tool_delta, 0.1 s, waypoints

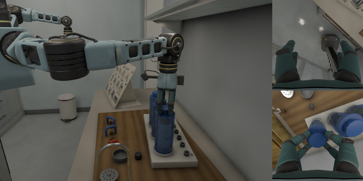R 105 255 563, 0 100 0, 26 0 96, 34, tips 19 -25 130, 19 25 130, -19 23 130, -19 -24 130. L -467 145 1261, 0 100 0, 67 0 -74, 112, tips 19 66 131, 19 -66 131, -19 -66 131, -19 66 131. Base. Camera 470, 0 32 95, 100 0 0

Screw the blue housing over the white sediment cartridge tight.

R500499500500500377504t500499501i500502501m500503500r500498501 L500500500500500500500 B500500500
